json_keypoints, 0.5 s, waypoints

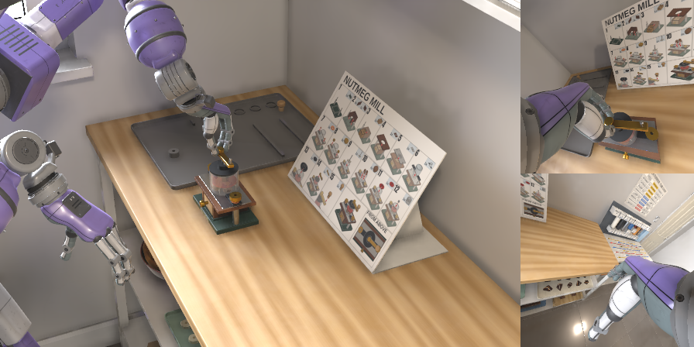R 458 -154 264, 0 0 -100, 100 0 0, 96, tips 15 -12 123, 21 106 124, 4 106 125, -13 107 122. L 438 396 173, 9 -9 -99, -21 -97 7, 11, tips 15 -34 123, 23 -62 125, 6 -59 124, -10 -43 56. Base. Camera 1096 -1062 1120, -30 79 -54, 93 36 0
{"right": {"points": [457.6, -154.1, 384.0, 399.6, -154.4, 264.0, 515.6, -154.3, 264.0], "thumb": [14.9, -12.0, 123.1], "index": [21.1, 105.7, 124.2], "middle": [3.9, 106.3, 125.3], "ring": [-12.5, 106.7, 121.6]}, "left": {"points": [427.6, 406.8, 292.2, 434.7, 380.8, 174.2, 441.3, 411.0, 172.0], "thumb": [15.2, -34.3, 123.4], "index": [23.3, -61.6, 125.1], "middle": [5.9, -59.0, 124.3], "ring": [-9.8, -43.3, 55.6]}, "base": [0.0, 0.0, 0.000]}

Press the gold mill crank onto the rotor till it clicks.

{"right": {"points": [457.7, -154.0, 383.9, 399.7, -154.3, 264.0, 515.7, -154.1, 263.9]}, "left": {"points": [421.1, 383.6, 288.0, 439.0, 386.6, 169.0, 442.9, 406.0, 171.7], "thumb": [17.1, -51.4, 117.5], "index": [22.0, -51.6, 121.6], "middle": [5.5, -52.5, 121.3], "ring": [-9.8, -42.9, 56.0]}, "base": [-0.1, 0.0, 0.000]}
